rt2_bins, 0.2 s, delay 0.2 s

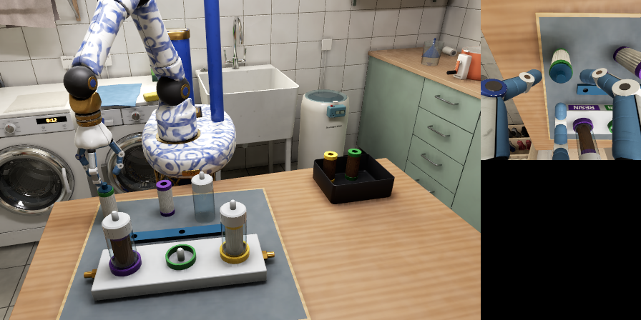R 390 -194 1020, 0 0 -100, 50 87 0, 58, tips 0 -37 147, 32 19 147, -32 18 147. Base. Camera 1278 70 1507, -88 11 -47, 13 99 -2

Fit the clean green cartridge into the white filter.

0 128 128 119 128 128 128 152 128 128 128 128 128 128 128 128 128 128 128 128
